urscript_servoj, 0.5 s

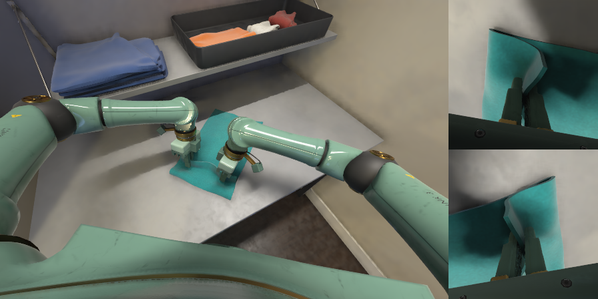R joints 64 10 -84 86 104 -95 29, 374 48 30, -25 22 -94, -92 26 30, 7. L joints 76 37 -97 92 118 -99 -19, 411 187 28, -31 1 -95, 92 -26 -30, 6. Torso joints 340. Base. Head 9 56. Camera 135 11 564, 55 8 -83, 15 -99 0
servoj([1.1230, 0.1781, -1.4715, 1.5074, 1.8161, -1.6511, 0.5023]) # right
rq_move(240) # right
servoj([1.3334, 0.6372, -1.6897, 1.6083, 2.0512, -1.7247, -0.3291]) # left
rq_move(242) # left
set_torso([0.340])
set_base([0.000, 0.000, 0.0000])
set_head([0.1502, 0.9794])

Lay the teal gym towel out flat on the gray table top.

servoj([1.1276, 0.1802, -1.4813, 1.5208, 1.7768, -1.6474, 0.5178]) # right
rq_move(251) # right
servoj([1.3248, 0.6459, -1.6800, 1.6235, 2.0085, -1.6971, -0.3328]) # left
rq_move(254) # left
set_head([0.1493, 0.9779])
